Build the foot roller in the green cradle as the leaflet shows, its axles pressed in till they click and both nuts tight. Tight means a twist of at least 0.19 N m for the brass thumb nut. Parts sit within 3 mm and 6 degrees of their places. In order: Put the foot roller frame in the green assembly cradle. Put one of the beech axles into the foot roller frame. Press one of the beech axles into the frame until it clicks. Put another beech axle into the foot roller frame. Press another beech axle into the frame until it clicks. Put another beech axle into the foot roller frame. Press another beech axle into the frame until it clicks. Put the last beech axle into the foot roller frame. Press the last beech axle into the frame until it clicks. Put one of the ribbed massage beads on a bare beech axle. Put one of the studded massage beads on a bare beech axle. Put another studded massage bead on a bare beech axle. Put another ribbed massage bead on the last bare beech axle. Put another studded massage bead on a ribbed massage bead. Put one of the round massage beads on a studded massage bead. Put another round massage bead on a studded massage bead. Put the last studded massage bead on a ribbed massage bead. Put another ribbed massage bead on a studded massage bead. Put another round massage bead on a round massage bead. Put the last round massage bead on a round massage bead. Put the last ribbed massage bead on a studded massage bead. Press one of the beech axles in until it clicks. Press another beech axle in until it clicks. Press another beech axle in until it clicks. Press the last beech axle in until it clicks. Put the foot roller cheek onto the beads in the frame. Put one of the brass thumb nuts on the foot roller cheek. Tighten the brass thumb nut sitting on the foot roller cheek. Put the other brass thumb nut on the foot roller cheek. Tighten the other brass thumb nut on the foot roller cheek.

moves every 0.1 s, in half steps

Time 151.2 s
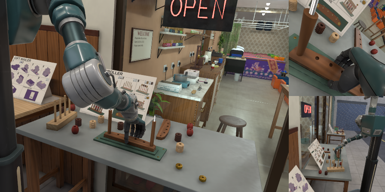C517 R495617471496600497540504592045t515514624i521574626m504574625r488574622l472569609e468532378

R497506501
hold
hold
Rt500515498i500492498m500495499
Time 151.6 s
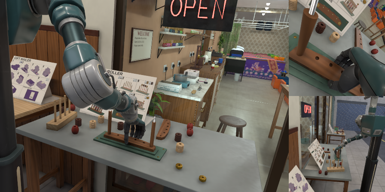C517 R494618471496600497540504592045t515514624i521573626m504574625r488574622l472569609e468533378

Rt500505500i500497500m500498500r500499500
R497498501t500499500i500501500m500501500r500501500l500501500
R497494501t500499500m500502500r500502500l500502500
R497472501t500499500i500502500m500502500r500503500l500503500
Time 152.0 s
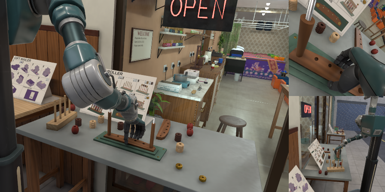C517 R494617471496600497540504592048t515512625i521575626m504575625r488576622l472570609e468533378

R497444501t500498500i500502500m500502500r500503500l500503500
R497416501t500495500i500508500m500507500r500507500l500509500
R495398502t500491500i500512500m500512500r500512500l500518500
R495388502t500494500i500511500m500511500e496472476
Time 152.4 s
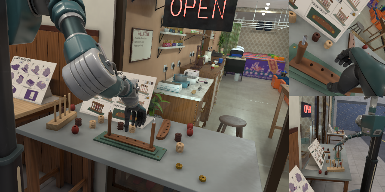C517 R495599470497600497540504592064t515506625i521585626m504585625r488585622l472586610e470526374

R496386503t500497500e471496482
R497386501l501503499e460514490
R497382501e466524501
R497378501e473538516
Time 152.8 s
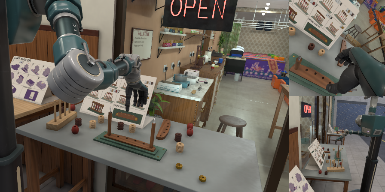C517 R494575470496600498540504592069t515504625i521589626m504589625r488589622l473591609e463527371

R497390501t500501500e494528517
R499468502e494518513
R501548503
R501580503
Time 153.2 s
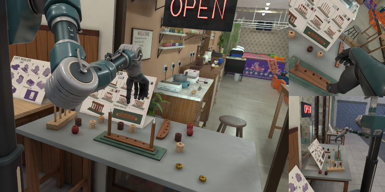C517 R495570470496600497540504592069t515505625i521589626m504589625r488589622l473591608e459532374

R497566501
R497536501
hold
hold
hold
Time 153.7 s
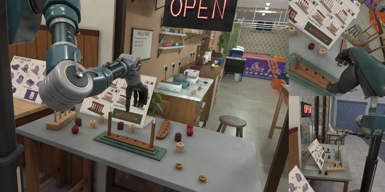C517 R494579470496600497540504592069t515505625i521589626m504589625r488589622l473591608e456534374

B499503504
B497513516
B494526534
B490539551
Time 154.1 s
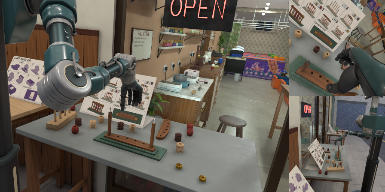C517 R485579475496600497534504594069t515505625i521589626m504589625r488589622l473591608e453534375

R488498501 B487547563
B485552568
B486551568
B487547562
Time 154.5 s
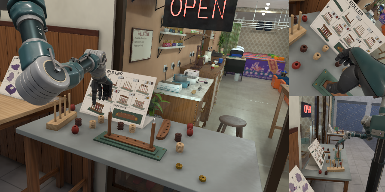C517 R451579484497600496516504599069t515505625i521589626m504589625r488589622l473591608e440534381

B490538551
B493526536
B496512518
hold
